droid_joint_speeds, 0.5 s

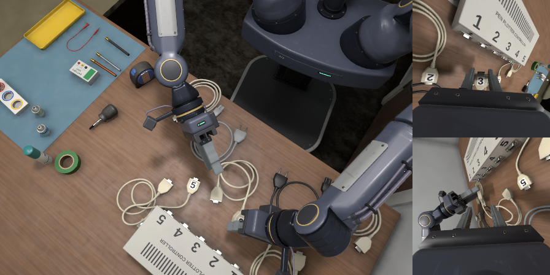R joints 31 43 36 96 34 19 -13, 609 -112 140, 53 69 -50, -25 -43 -87, 43. L joints -7 69 9 42 -2 57 19, 703 -4 79, 19 -48 -85, 13 -85 51, 30. Torso joints 448. Camera 762 -58 771, -31 -14 -94, -43 90 0

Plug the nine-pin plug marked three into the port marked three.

[0.53, 0.58, 0.53, -0.08, 0.35, 0.23, -0.41, 0.61, 0.40, 0.22, 0.63, -0.06, 0.55, 0.13, -0.44, 0.81, 0.001]
